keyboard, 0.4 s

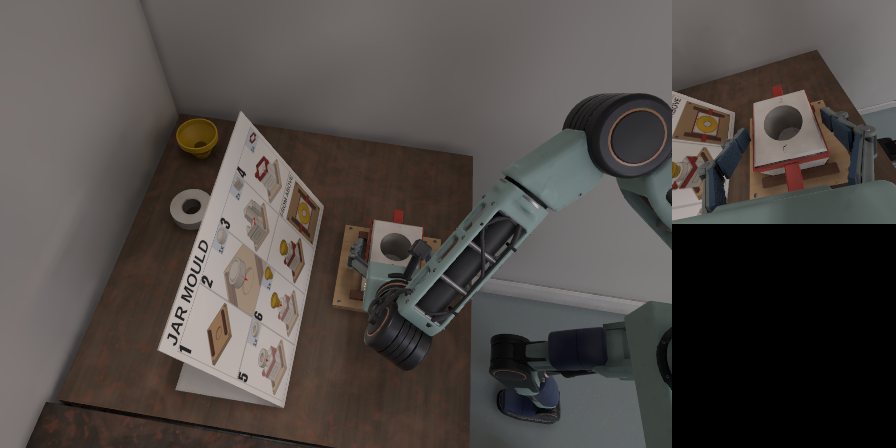R 141 787 413, 12 63 77, 99 0 -16, 117. Base. Camera 893, 4 86 51, 100 -4 0

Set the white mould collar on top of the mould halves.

> a1 r5 s1 z8
